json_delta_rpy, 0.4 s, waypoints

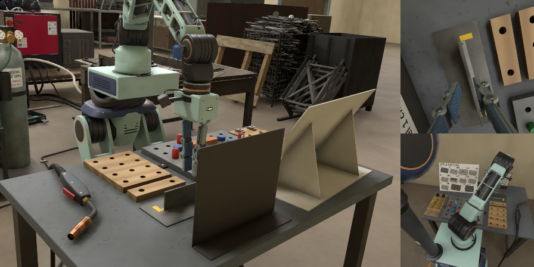R 608 -205 107, 1 0 -100, -100 1 -1, 26. Base. Camera 1297 -835 488, -69 65 -31, 67 74 7

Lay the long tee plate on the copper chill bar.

{"arm": {"position": {"x": -2.4, "y": -1.8, "z": -8.3}, "rotation": {"roll": 0.2, "pitch": 0.5, "yaw": 0.4}}}
